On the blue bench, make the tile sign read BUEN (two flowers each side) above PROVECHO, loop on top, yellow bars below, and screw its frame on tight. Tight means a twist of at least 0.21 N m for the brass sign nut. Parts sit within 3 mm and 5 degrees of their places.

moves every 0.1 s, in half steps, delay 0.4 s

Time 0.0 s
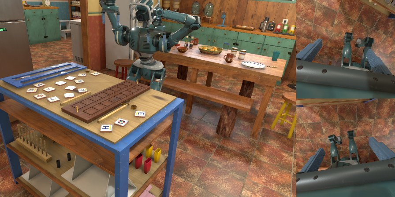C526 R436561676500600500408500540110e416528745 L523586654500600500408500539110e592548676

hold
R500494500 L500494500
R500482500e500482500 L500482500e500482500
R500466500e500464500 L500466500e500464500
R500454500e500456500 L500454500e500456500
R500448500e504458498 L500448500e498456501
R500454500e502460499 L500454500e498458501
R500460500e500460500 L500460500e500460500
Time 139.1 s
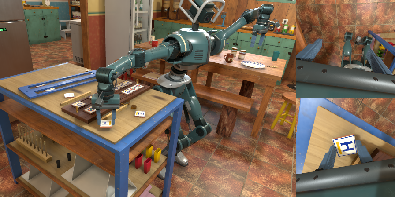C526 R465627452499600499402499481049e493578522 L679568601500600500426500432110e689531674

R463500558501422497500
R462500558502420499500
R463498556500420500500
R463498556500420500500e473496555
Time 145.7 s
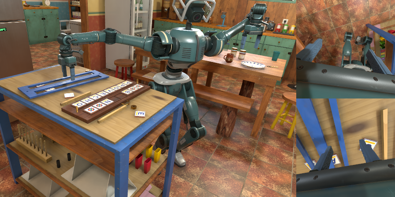C526 R397622544500600500585500447066e447569600 L660568581500600500411500455110e688530648

R511502453498432501500
R510508455498438501500
R509520463500446500500
R506536475500462500500
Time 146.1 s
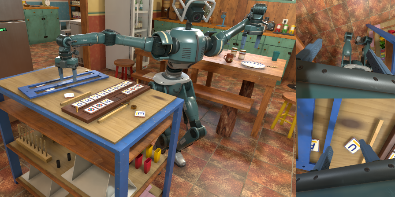C526 R400622533500600500600500503066e447571592 L660568581500600500411500455110e688531648

R504544485498478501500
R501536493
R501522497500498500500
R500510500
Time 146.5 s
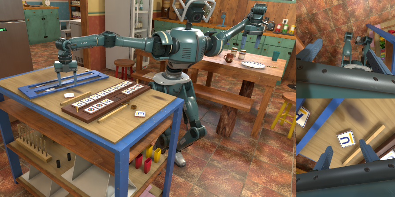C526 R401627526500600500593500536066e447572585 L660568581500600500411500455110e688531648

hold
hold
hold
hold
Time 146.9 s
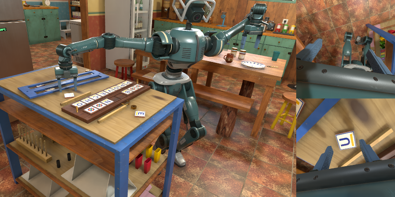C526 R402632525500600500592500540066e447573584 L660568581500600500411500455110e688531648

R502500499
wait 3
R500510500
R501518502
R503526501
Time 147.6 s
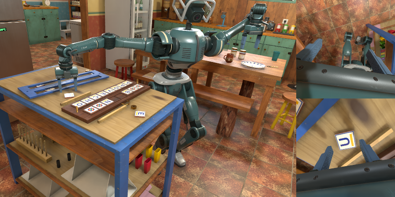C526 R402632525500600500592500540066e447573584 L660568581500600500411500455110e688531648

R501528502e499512503
R501520502e499512503
R500512500501502502474
hold
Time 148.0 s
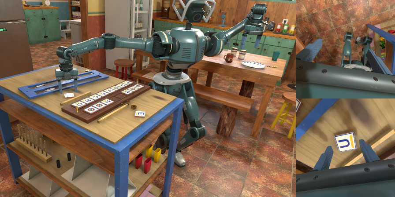C526 R402636525500600500592500540066e447574584 L660568581500600500411500455110e688531648

R500502500500500500500
R500500500
hold
hold
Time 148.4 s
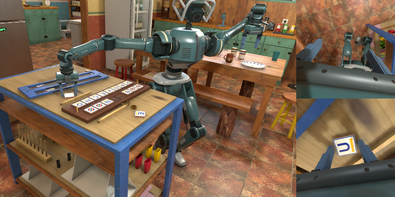C526 R402639525499600500592501539051e447575584 L660568581500600500411500455110e688530648

R500498500
R500490500
R502478499500498500500
R509456500500492500500
R521436501500482500500
R543434502500464500500
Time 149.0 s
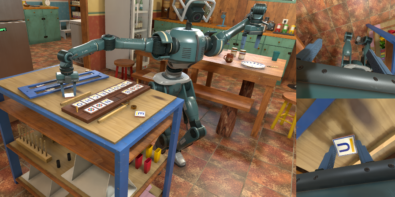C526 R402639525500600500592500539049e447575584 L660568581500600500411500455110e688530648

R563446501500446500500
R578470500500432500500e498494537
R589490500499422498500e499504538
R593498500501420497500e500504527
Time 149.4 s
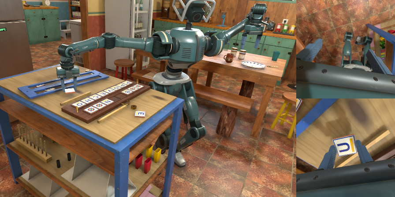C526 R406628525499600500587501549049e447571589 L660568581500600500411500455110e688530648

R594500501502420499500e501504524
R596500501502418499500
R595502499501418497500
R593502500501420497500
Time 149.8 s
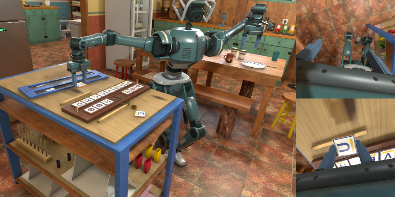C526 R423622525499600499551501586049e447570597 L660568581500600500411500455110e688530648

R593500500499420498500e499510498
R594500501499418498500
R591502500502420499500
R584504499502428499500
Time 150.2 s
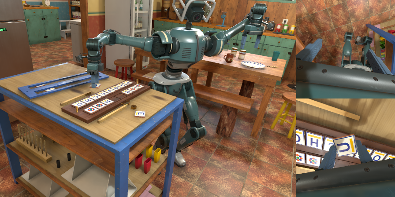C526 R444622525499600500491500600049e447570599 L660568581500600500411500455110e688530648

R573510500500438500500
R549524501500458500500e499508485
R527536500500476500500e499512489
R513532498499488498500e500504496
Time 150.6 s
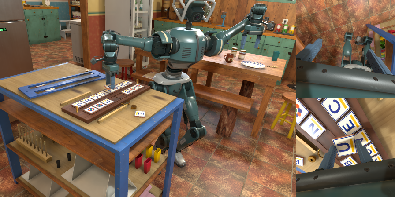C526 R466622525499600501431499572049e447571596 L660568581500600500411500455110e688530648

R504520500
R501510502
hold
hold
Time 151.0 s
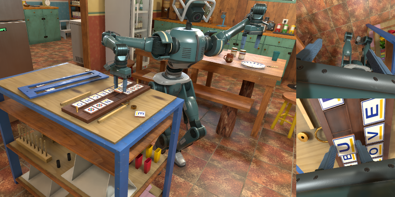C526 R473629525499600500416499555049e447573594 L660568581500600500411500455110e688530648

hold
R499504498
R498508496500502500500
R498508496
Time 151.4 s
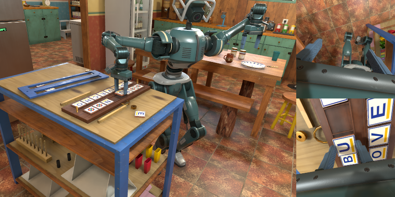C526 R474630525500600500416500555049e447572594 L660568581500600500411500455110e688530648

R499508498
R499508498
R500508500
R500508500
R500506500
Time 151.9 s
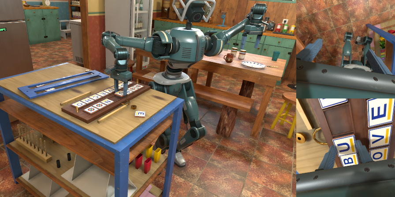C526 R473631524500600500417500555049e447572594 L660568581500600500411500455110e688530648

R500504500
R500504500
hold
hold
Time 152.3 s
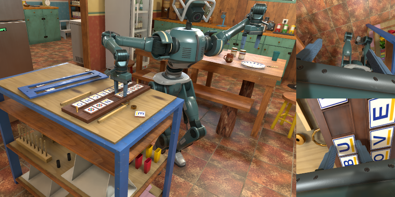C526 R473633524500600500417500555049e447572593 L660568581500600500411500455110e688530648

R500502500500500500511
hold
hold
hold
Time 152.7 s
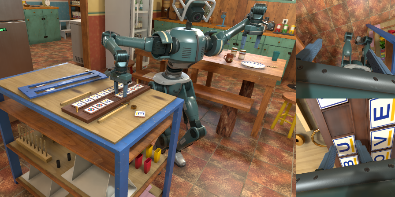C526 R473634524500600500417500555049e447572593 L660568581500600500411500455110e688530648

R500494500
R500484500
R504468494500498500500
R512450483500494500500
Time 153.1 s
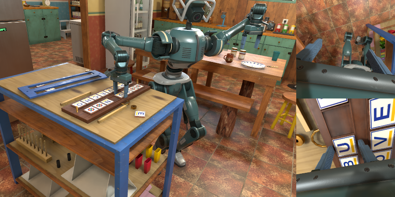C526 R473634524500600500417500555060e447572593 L660568581500600500411500455110e688530648

R530450461500484500506
R549466432500472500500e509514413
R567484408500462500500e521522383
R577494392500456500500
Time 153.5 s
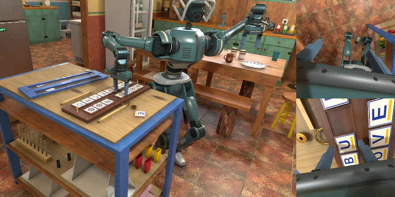C526 R475625521500600500415500552060e447572592 L660568581500600499411500455110e688530648

R579502391500456500500
R574512400500458500500
R556526422498468501500
R535542452497480499500
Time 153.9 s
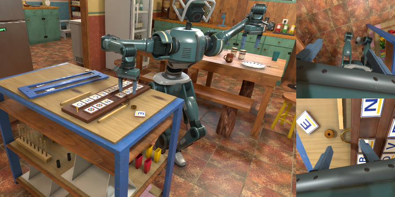C526 R488622503500600500404500529066e451576568 L660568581500600499411500455110e688530648

R517544476497490499500
R505530491
R499516498
hold
